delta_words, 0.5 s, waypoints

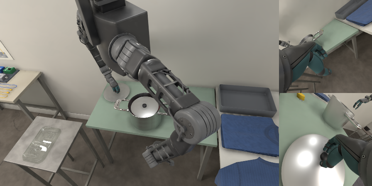R -337 1138 1182, 0 100 0, 58 0 -81, 40, tips 15 19 124, 24 74 125, 6 74 125, -10 40 66. L 15 954 451, 0 100 -2, -23 -2 -97, 47, tips 15 -16 124, 24 -78 125, 7 -78 125, -10 -41 66. Base. Camera 1171, -8 71 70, 99 11 0

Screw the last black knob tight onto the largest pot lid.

R left 2 ccw 26 open 1t500500500i500501500m500500500r500500500 L right 0 close 1t500500500i500499500m500500500r500500499 B500500500
